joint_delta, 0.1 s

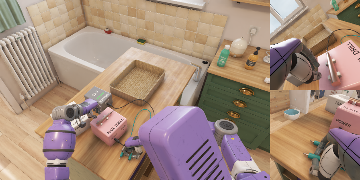R joints 107 26 -85 101 79 -48 28, 466 100 -5, -29 23 -93, 61 79 0, 0, tips 18 35 105, 19 56 107, 7 44 65, -10 42 58. L joints 103 43 -43 72 88 -69 -30, 675 217 136, 17 -19 -97, -66 71 -26, 12, tips 15 -34 124, 21 -60 125, 4 -60 125, -12 -61 122. Torso joints 313. Base. Camera 47 189 886, 69 -20 -70, -29 -96 -2

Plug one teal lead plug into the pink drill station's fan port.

R503501502503503495503500t502517490i504484489m500500498r500500498 L497501500503499502501501t500500501m500500500 B500500500
